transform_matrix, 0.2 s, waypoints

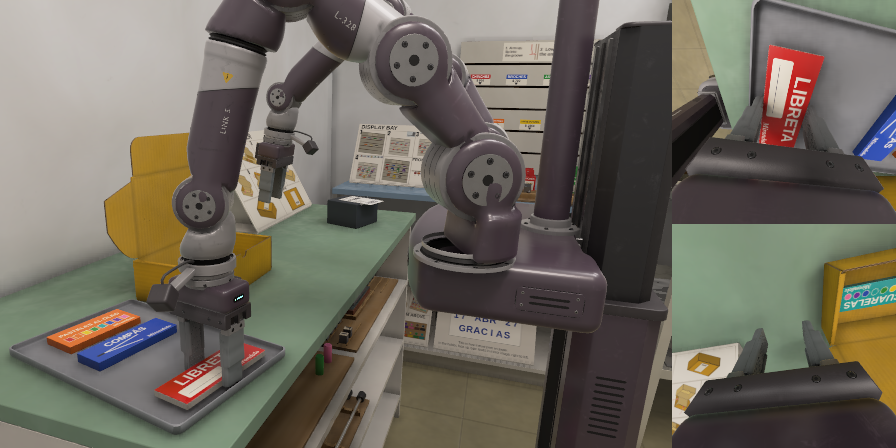R 525 -190 949, 16 0 -99, -1 100 0, 50. L 360 325 821, -1 0 -100, 98 -19 -1, 55. Base. Camera 33 815 1161, 30 -92 -24, -95 -32 2
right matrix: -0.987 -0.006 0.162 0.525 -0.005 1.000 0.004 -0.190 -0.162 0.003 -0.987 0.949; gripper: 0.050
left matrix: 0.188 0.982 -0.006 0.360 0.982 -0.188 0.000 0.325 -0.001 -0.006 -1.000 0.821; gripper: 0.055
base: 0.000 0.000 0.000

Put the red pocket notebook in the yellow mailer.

right matrix: -0.987 -0.006 0.162 0.525 -0.005 1.000 0.006 -0.190 -0.162 0.005 -0.987 0.949
left matrix: 0.189 0.982 0.000 0.407 0.982 -0.189 0.005 0.283 0.005 -0.001 -1.000 0.908; gripper: 0.044
